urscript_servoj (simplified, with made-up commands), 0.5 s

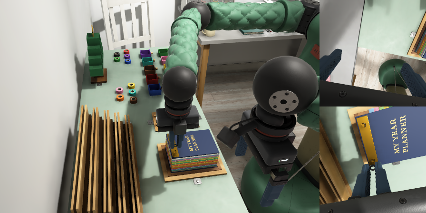R joints 96 2 -91 72 -85 91 -15, 826 237 114, 0 0 -100, -100 8 0, 11. L joints 112 65 -96 99 -79 103 -150, 745 478 256, -1 0 -100, -8 -100 0, 110. Torso joints 522. Camera 1006 751 684, -19 -76 -62, -97 24 1
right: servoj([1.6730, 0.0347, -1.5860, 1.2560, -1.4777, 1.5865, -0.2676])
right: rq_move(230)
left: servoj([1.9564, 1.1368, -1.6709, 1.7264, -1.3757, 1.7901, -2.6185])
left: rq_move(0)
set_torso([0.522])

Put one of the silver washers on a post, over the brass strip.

right: servoj([1.6617, 0.0337, -1.5932, 1.2553, -1.4859, 1.5758, -0.2680])
right: rq_move(255)
